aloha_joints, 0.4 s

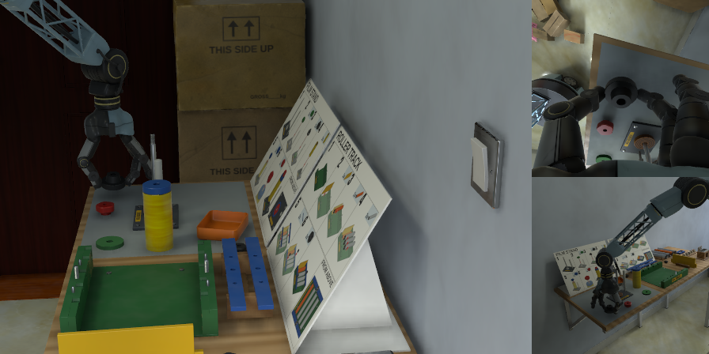R joints -83 86 -15 47 20 49 35, 255 850 45, 0 0 -100, 83 55 0, 51, tips 0 -37 176, 30 95 177, 0 37 178, -30 97 176. Torso joints 759. Camera 1218 -962 723, -29 90 -32, 95 30 -1
[-1.452, 1.499, -0.265, 0.817, 0.345, 0.862, 0.614, 0.34, 0.000, -0.037, 0.176, 0.030, 0.095, 0.177, 0.000, 0.037, 0.178, -0.030, 0.097, 0.176, 0.759]

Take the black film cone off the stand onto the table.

[-1.453, 1.537, -0.263, 0.786, 0.347, 0.848, 0.635, 0.24, 0.000, -0.035, 0.175, 0.030, 0.095, 0.177, 0.000, 0.034, 0.177, -0.030, 0.097, 0.176, 0.759]
